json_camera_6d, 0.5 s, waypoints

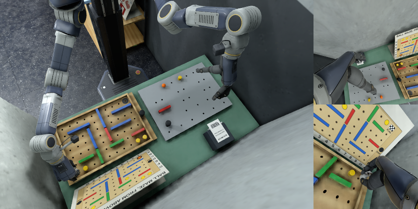R -386 313 862, -9 37 93, 49 83 -28, 10, tips 15 32 124, 24 55 126, 6 57 126, -10 42 56, -22 42 51. L 186 -76 666, -48 23 85, -55 -83 -8, 96, tips 15 12 123, 21 -106 124, 4 -106 125, -13 -107 122, -28 -104 102. Base. Camera 1035, 8 -38 -92
{"right": {"position": [-0.386, 0.313, 0.862], "rotation": [0.870, -0.424, 0.252, 0.485, 0.827, -0.284], "gripper": 0.010, "thumb": [0.015, 0.032, 0.124], "index": [0.024, 0.055, 0.126], "middle": [0.006, 0.057, 0.126], "ring": [-0.010, 0.042, 0.056], "little": [-0.022, 0.042, 0.051]}, "left": {"position": [0.186, -0.076, 0.666], "rotation": [-0.687, 0.505, -0.523, -0.548, -0.833, -0.084], "gripper": 0.096, "thumb": [0.015, 0.012, 0.123], "index": [0.021, -0.106, 0.124], "middle": [0.004, -0.106, 0.125], "ring": [-0.013, -0.107, 0.122], "little": [-0.028, -0.104, 0.102]}, "base": [0.000, 0.000, 0.000]}

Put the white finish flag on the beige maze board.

{"right": {"position": [-0.393, 0.326, 0.876], "rotation": [0.870, -0.421, 0.257, 0.485, 0.826, -0.289], "gripper": 0.000, "thumb": [0.014, 0.041, 0.122], "index": [0.023, 0.049, 0.123], "middle": [0.006, 0.050, 0.123], "ring": [-0.010, 0.042, 0.056], "little": [-0.021, 0.041, 0.052]}, "left": {"position": [0.186, -0.076, 0.667], "rotation": [-0.687, 0.504, -0.523, -0.547, -0.833, -0.084], "gripper": 0.096, "thumb": [0.015, 0.012, 0.123], "index": [0.021, -0.106, 0.124], "middle": [0.004, -0.106, 0.125], "ring": [-0.013, -0.107, 0.122], "little": [-0.028, -0.104, 0.102]}, "base": [0.000, 0.000, 0.000]}
